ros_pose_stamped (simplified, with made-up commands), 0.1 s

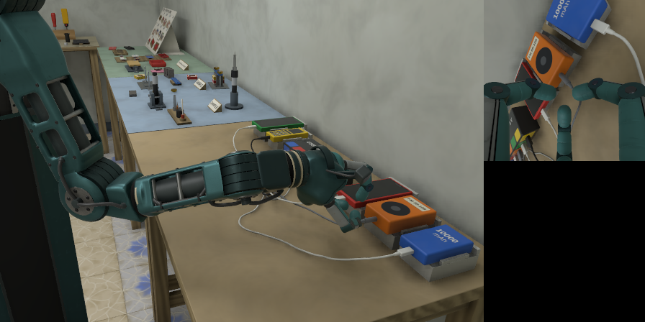R 527 346 928, 39 64 -66, -34 -56 -76, 24, tips 0 -21 137, 17 10 137, -17 10 137. Base. Camera 749 -275 1296, -56 72 -41, 78 62 2
pose: {position: {x: 0.5269, y: 0.3464, z: 0.9284}, orientation: {x: -0.876, y: 0.247, z: -0.112, w: 0.400}}
gripper: {position: 0.0239}
thumb: {thumb_x: 0.0000, thumb_y: -0.0206, thumb_z: 0.1365}
index: {index_x: 0.0174, index_y: 0.0101, index_z: 0.1366}
middle: {middle_x: -0.0174, middle_y: 0.0101, middle_z: 0.1366}
base: {forward: 0.0000, left: 0.0000, turn_left: 0.000}

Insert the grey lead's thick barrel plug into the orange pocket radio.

pose: {position: {x: 0.5093, y: 0.3163, z: 0.9620}, orientation: {x: -0.866, y: 0.245, z: -0.117, w: 0.419}}
gripper: {position: 0.0423}
thumb: {thumb_x: 0.0000, thumb_y: -0.0299, thumb_z: 0.1366}
index: {index_x: 0.0259, index_y: 0.0147, index_z: 0.1366}
middle: {middle_x: -0.0259, middle_y: 0.0147, middle_z: 0.1365}
